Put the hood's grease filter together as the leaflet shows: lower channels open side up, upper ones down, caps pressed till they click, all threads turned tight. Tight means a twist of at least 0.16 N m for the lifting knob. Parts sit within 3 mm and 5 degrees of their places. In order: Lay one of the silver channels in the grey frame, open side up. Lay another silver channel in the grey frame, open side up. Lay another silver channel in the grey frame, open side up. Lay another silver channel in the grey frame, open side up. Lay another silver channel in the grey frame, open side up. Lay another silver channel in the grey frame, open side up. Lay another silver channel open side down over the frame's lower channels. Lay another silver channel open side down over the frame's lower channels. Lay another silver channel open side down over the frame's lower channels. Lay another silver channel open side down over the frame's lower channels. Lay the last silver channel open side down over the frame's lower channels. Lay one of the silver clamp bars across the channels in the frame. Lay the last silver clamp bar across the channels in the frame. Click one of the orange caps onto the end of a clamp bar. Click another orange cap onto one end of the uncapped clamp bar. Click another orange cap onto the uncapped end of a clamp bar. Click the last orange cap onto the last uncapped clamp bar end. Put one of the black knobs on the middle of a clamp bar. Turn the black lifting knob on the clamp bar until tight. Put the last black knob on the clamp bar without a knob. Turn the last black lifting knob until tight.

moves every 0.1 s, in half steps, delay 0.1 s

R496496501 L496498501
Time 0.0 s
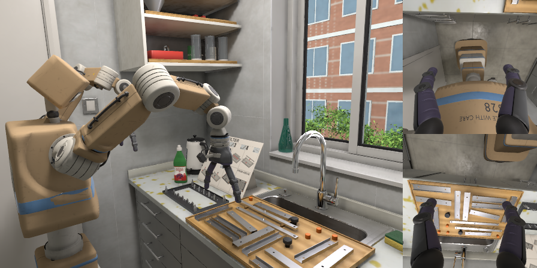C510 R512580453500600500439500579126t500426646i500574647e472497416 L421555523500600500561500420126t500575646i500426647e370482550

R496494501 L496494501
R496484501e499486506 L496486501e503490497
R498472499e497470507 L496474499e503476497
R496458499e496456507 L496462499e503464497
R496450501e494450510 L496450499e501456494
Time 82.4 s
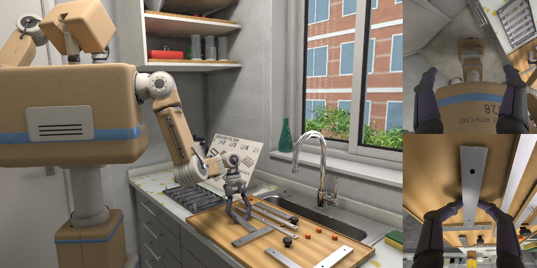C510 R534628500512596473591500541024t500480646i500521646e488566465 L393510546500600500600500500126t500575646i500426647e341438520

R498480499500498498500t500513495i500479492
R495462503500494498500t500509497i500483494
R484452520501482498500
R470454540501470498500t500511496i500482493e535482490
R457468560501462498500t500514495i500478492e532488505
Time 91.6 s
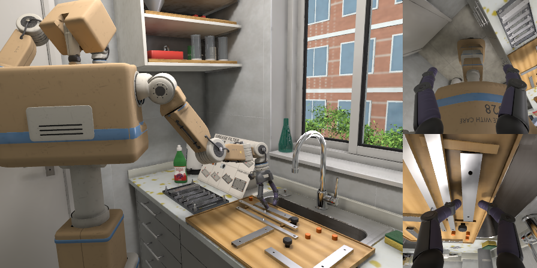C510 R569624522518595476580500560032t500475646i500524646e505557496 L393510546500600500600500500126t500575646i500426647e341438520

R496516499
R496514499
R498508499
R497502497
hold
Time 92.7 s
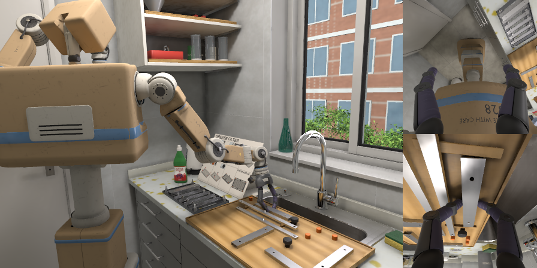C510 R568628522518596476580500560028t500478646i500522646e505557497 L393510546500600500600500500126t500575646i500426647e341438520

R500494498t500524489i500466483
R498480499
R492464502502496500500t500519493i500474489
R469454509500484500500t500512496i500483494
R445454519500474500500t500513495i500481493
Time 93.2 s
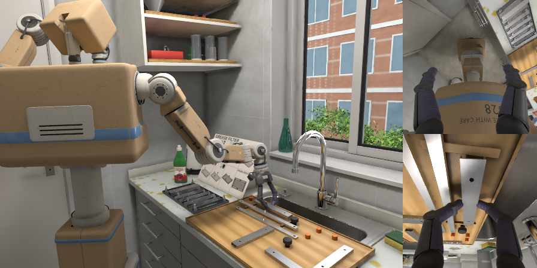C510 R568624523518596477579500561024t500480645i500520646e505558496 L393510546500600500600500500126t500575646i500426647e341438520

R420466527500466500500t500516494i500477491
R407484534500464500500t500518493i500474489
R402494539498462500500t500521492i500471487
R401496544499462502500t500523490i500468484
R401498544500462502500t500524489i500466483
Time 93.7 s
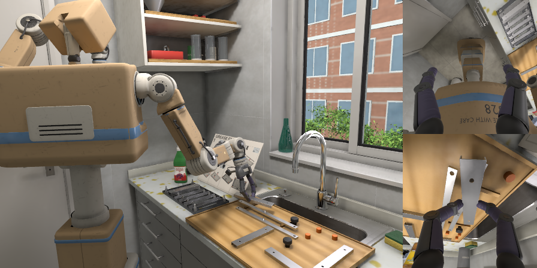C510 R547619531525595483556500583024t500480645i500520646e497564485 L393510546500600500600500500126t500575646i500426647e341438520

R403498543500462502500
R406498545500460500500
R408496546500460500500
R411496548500460502500
R411496550500462502500
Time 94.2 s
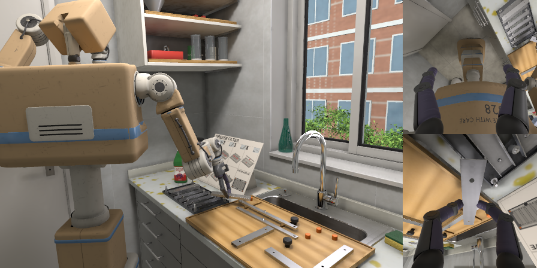C510 R523619543529595492525500597023t500480645i500520646e493565482 L393510546500600500600500500126t500575646i500426647e341438520

R415496551500462502500
R416496553500462502500
R421496556500462502500
R422496560502460500500
R422496562502460501500
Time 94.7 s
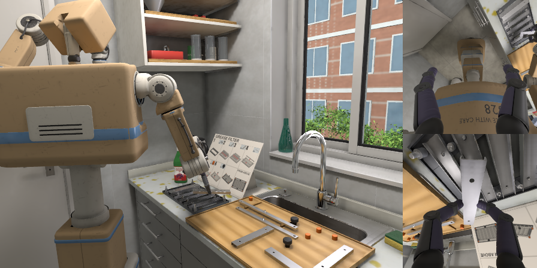C510 R502619558530595502491501600023t500480645i500520646e490566488 L393510546500600500600500500126t500575646i500426647e341438520

R424496563500462502500
R423496567500462502500
R425496567502462501500
R429500564502462501500
R439506555502466501500
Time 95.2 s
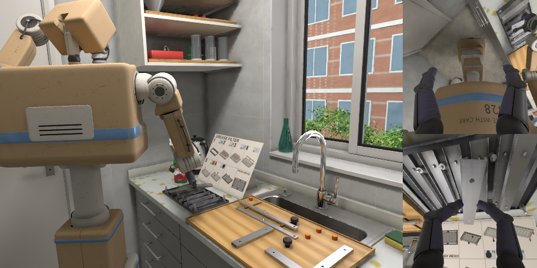C510 R483619575527596512458500591023t500480645i500520646e483565501 L393510546500600500600500500126t500575646i500426647e341438520

R460516538500476502500
R478520520500486500500
R491514504502494500500
hold
hold
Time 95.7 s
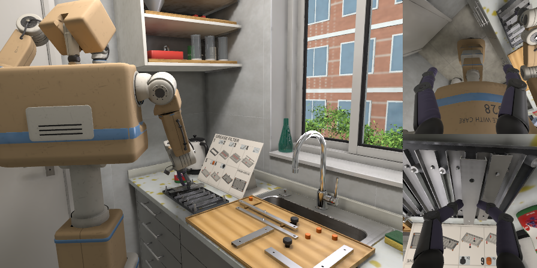C510 R475624583525596516445500583023t500480645i500520646e478564507 L393510546500600500600500500126t500575646i500426647e341438520

hold
hold
R499496496504498493500
R501498494507498488500
R501502494506498490500
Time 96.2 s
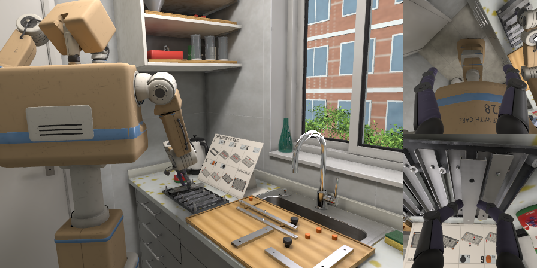C510 R475623583527594519444500583023t500480645i500520646e479564507 L393510546500600500600500500126t500575646i500426647e341438520

R499506496
R497508497
R498508499
R498508499
R498508499
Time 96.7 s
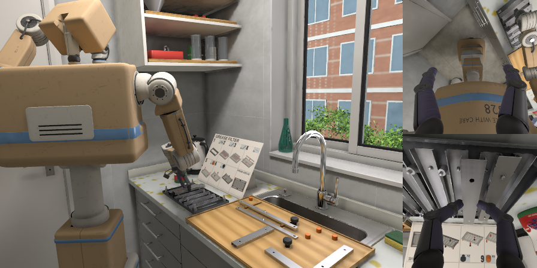C510 R476626582530593520444500583023t500480645i500520646e481564506 L393510546500600500600500500126t500575646i500426647e341438520

R497508497
R497508497
R499508496
R500506498
R498502499
